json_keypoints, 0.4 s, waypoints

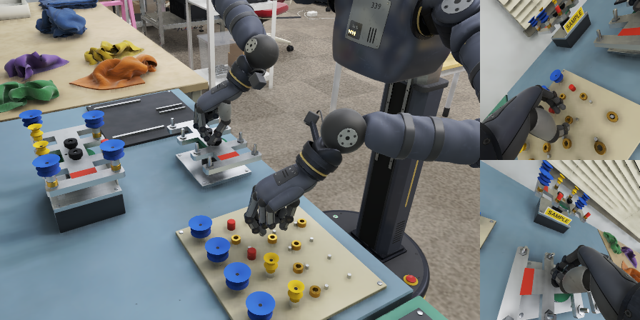R 562 17 84, 1 0 -100, 91 -42 1, 0, tips 29 51 119, 22 55 126, 1 55 125, -10 43 56, -22 42 51. L 581 296 39, -1 0 -100, -94 34 0, 26, tips 15 -26 124, 24 -67 125, 6 -67 125, -10 -40 66, -22 -39 60. Base. Camera 934 791 547, -42 -74 -52, -87 49 1
{"right": {"points": [561.0, 16.9, 203.7, 553.1, 20.9, 83.6, 571.2, 12.5, 83.8], "thumb": [28.6, 50.7, 118.5], "index": [22.4, 55.2, 125.6], "middle": [1.4, 55.0, 125.3], "ring": [-10.4, 43.2, 55.6], "little": [-21.8, 41.6, 50.9]}, "left": {"points": [581.3, 296.5, 159.5, 559.0, 303.8, 39.6, 602.1, 288.2, 39.4], "thumb": [15.0, -26.4, 124.3], "index": [24.1, -67.4, 125.2], "middle": [6.5, -67.2, 125.4], "ring": [-9.6, -40.0, 65.5], "little": [-21.6, -39.2, 59.6]}, "base": [0.0, 0.0, 0.000]}

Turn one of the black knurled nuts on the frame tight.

{"right": {"points": [554.1, 15.8, 203.9, 530.3, 26.5, 83.9, 578.0, 4.9, 83.9], "thumb": [18.3, 20.6, 124.6], "index": [23.8, 71.2, 125.9], "middle": [5.1, 71.4, 125.3], "ring": [-9.8, 39.8, 64.1], "little": [-21.0, 38.5, 58.2]}, "left": {"points": [579.7, 296.0, 160.8, 557.7, 303.3, 40.9, 600.6, 287.9, 40.8], "thumb": [14.6, -26.7, 124.3], "index": [24.0, -67.4, 125.2], "middle": [6.5, -67.2, 125.3], "little": [-21.5, -39.2, 59.7]}, "base": [0.2, 0.0, 0.000]}
